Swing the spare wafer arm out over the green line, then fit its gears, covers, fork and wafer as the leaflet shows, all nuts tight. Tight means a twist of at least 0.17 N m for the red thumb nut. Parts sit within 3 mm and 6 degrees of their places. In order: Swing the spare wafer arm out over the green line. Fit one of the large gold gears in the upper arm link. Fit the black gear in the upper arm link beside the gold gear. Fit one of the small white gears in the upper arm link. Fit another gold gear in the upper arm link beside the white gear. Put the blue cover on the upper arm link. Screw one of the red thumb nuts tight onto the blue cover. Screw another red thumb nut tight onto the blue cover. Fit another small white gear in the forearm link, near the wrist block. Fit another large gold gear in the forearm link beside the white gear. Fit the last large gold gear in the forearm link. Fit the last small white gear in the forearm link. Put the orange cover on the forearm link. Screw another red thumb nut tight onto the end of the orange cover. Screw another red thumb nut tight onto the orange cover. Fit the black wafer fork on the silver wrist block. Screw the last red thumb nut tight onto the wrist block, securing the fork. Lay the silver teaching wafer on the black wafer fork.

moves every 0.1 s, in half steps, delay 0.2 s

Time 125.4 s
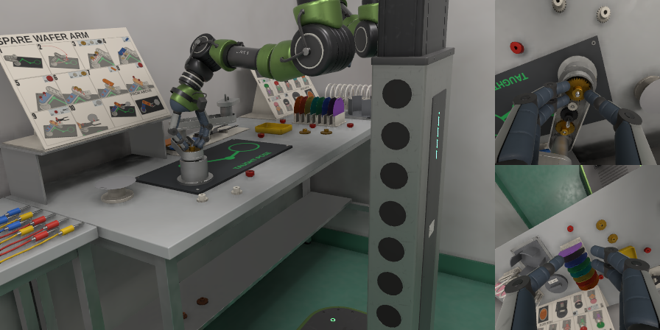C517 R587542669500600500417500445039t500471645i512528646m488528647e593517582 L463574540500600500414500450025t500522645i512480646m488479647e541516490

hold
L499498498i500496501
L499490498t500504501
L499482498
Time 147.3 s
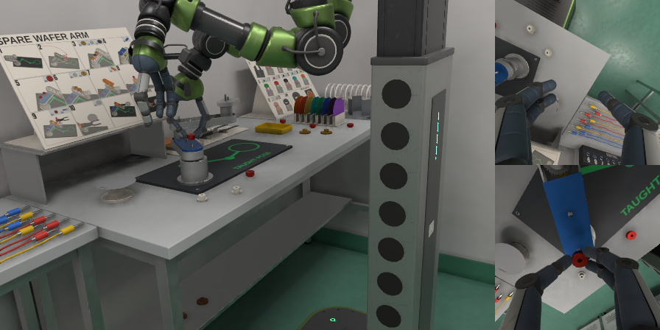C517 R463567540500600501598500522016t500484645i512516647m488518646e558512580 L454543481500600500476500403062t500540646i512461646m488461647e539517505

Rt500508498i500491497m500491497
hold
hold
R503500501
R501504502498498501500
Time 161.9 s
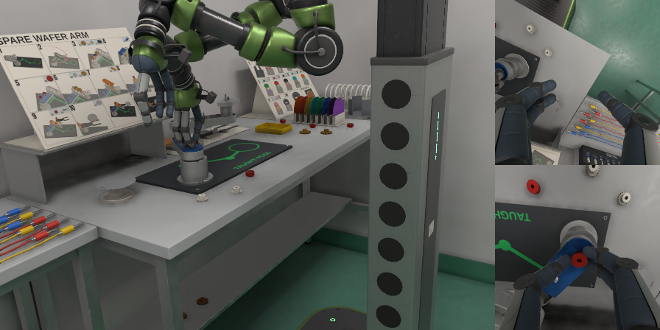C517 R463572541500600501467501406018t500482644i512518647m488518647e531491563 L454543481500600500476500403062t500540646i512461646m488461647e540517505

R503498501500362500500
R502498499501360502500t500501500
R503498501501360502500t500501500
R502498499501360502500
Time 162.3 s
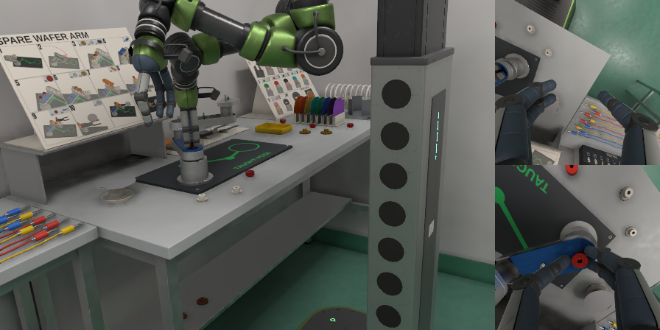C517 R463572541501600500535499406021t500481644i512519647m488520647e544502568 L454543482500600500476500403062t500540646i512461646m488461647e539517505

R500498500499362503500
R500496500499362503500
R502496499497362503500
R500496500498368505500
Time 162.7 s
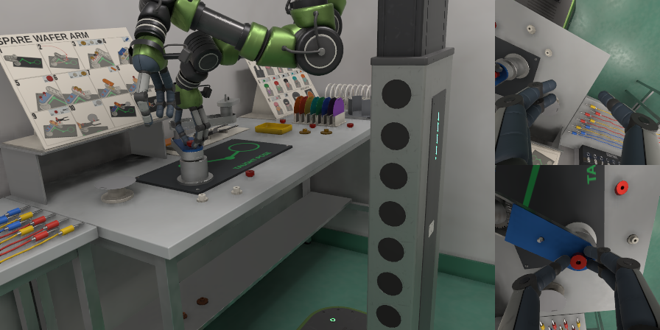C517 R463572541502600500590498457021t500481645i512518647m488520647e554509575 L454543482500600500476500403062t500540646i512461646m488461647e539517505

R499496498498404505500
Rt500503499
R502498499499476503500
hold
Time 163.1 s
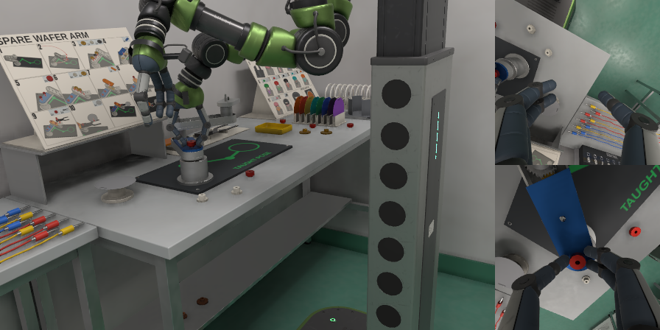C517 R462572540501600501598499520022t500480645i512518647m488520647e558512580 L454543482500600500476500403062t500540646i512461646m488461647e539517505

R503498501
hold
hold
hold
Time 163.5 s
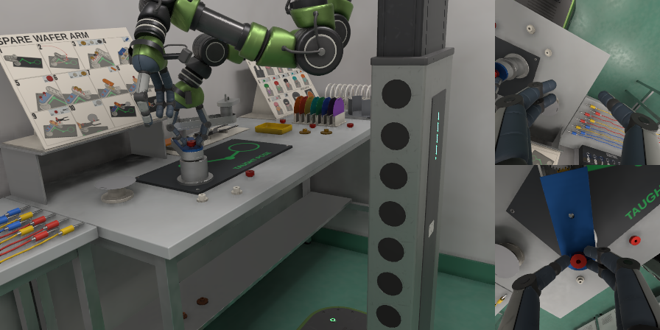C517 R462572540500600500596500527021t500481644i512518647m488520647e558512580 L454543481500600500476500403062t500540646i512461646m488461647e539517505

hold
R504498500
hold
Rt500502500
R504498500t500503499
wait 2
Rt500498501i500494500m500494500
hold
Ri500494500m500494500
Rt500501500i500499499m500498499
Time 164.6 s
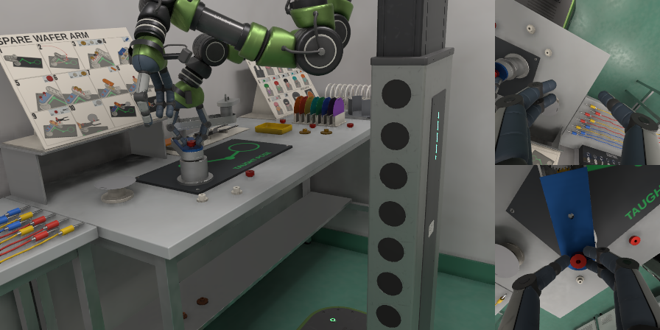C517 R463572540500600500596500526019t500480645i512515647m488517647e558512580 L454543481500600500476500403062t500540646i512461646m488461647e539517505

Rt500506498i500497498m500496498
Rt500510497i500495498m500493497
Rt500511496i500492497m500491497
hold
R504498500500524500500i500492497m500490496
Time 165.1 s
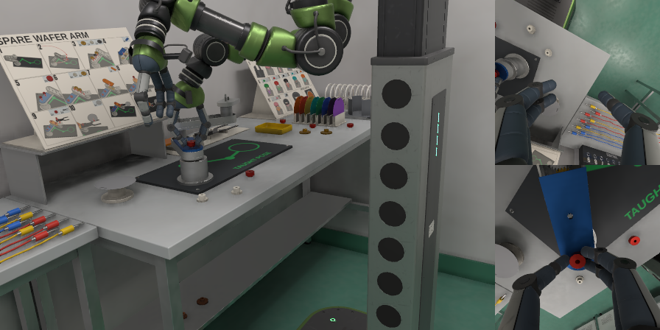C517 R463572540500600500596500527016t500481645i512514647m488516647e558512580 L454543481500600500476500403062t500540646i512461646m488461647e539517505

R505498502500564500500
R505498502500604500500
R505498502501628502500
R504498500501638502500
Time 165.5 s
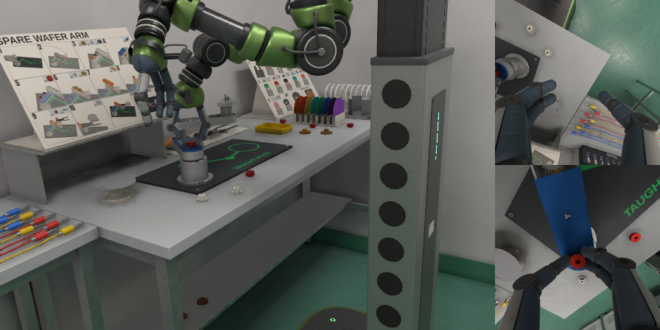C517 R463572540501600500600499509016t500481645i512513646m488515647e557511579 L454543481500600500476500403062t500540646i512461646m488461647e539517505

R504498500503640503500i500494498m500492498
R503498501503642501500
R503498501503642501500
R503498503503642501500
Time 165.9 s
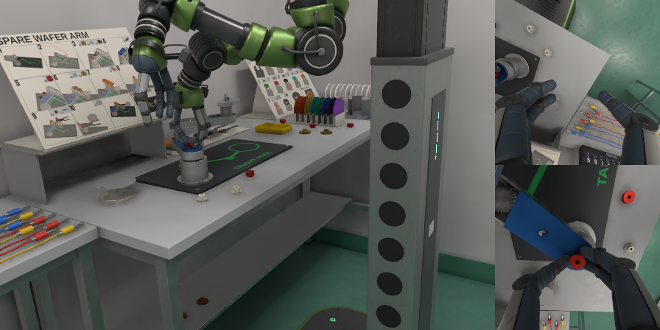C517 R463572540501600499580499440016t500481645i512512646m488515647e550507572 L454543481500600500476500403062t500540646i512461646m488461647e539517505

R505498502503642501500
R505498502502642499500
R505498502502640499500
R505496502504618499500
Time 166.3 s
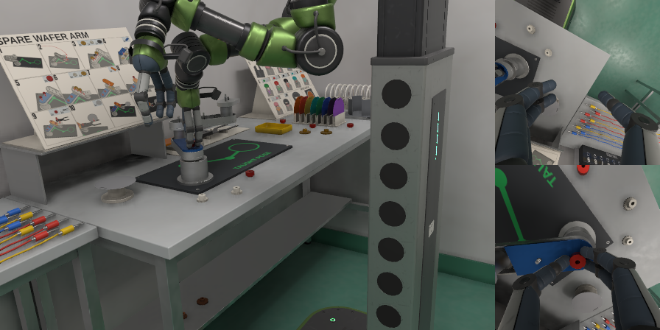C517 R463572540499600499515499401016t500481645i512513646m488515647e538497565 L454543481500600500476500403062t500540646i512461646m488461647e539517505

R503496503503576497500
R504496505501538497500
hold
hold
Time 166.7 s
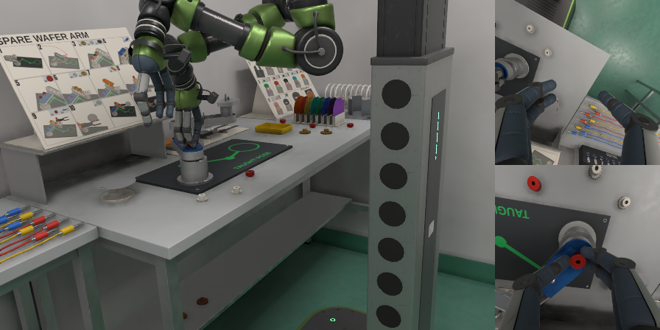C517 R463572540500600500458500409016t500482644i512513646m488516647e528488562 L454543481500600500476500403062t500540646i512461646m488461647e540517505

Ri500492497m500490496
R503498503500500500500
hold
hold
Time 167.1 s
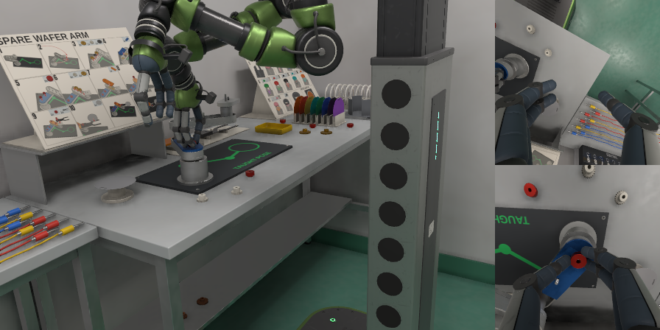C517 R463572540500600500454500411016t500483644i512514647m488516647e528488562 L454543481500600500476500403062t500540646i512461646m488461647e540517505

hold
R503498503500496500500t500504499i500495499m500494498
R501498504500486500500t500501500i500499500m500500501
R501498504500450500500t500498500i500501500m500501500
R501500504500412500500t500497500i500502500m500503500
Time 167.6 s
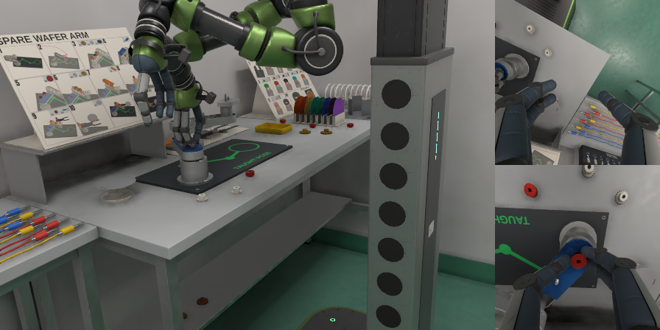C517 R463572540500600501455501411016t500482645i512515647m488517647e528488562 L454543481500600500476500403062t500540646i512461646m488461647e540517505

R501500504500382500500
R503500503500368500500
R503498501501362502500t500501500i500500499
R503496501501362502500t500502500
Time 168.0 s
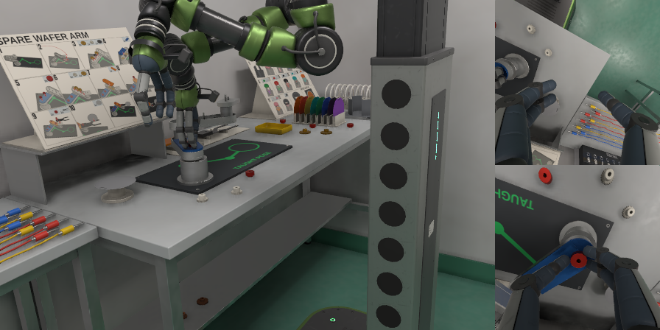C517 R463572540501600500498500400022t500479645i512517648m488519648e537497565 L454543482500600500476500403062t500540646i512461646m488461647e539517505

R503496501501362502500
R501496502501362502500
R500498500501362502500t500502499
R500498500501362504500
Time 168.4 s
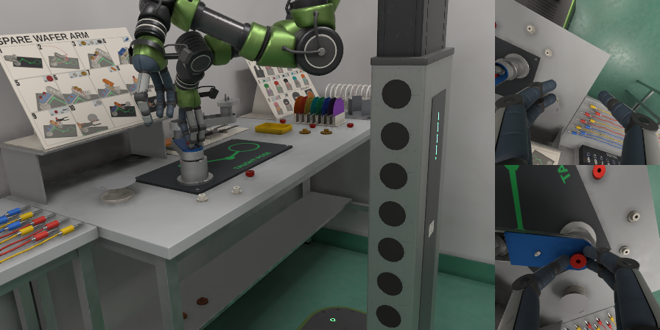C517 R463572540502600500567499426021t500480645i512517647m488520648e550506572 L454543481500600500476500403062t500540646i512461646m488461647e539517505

R502498499500362504500
R502498499500368504500
R500496500498404505500t500503499
R500496500
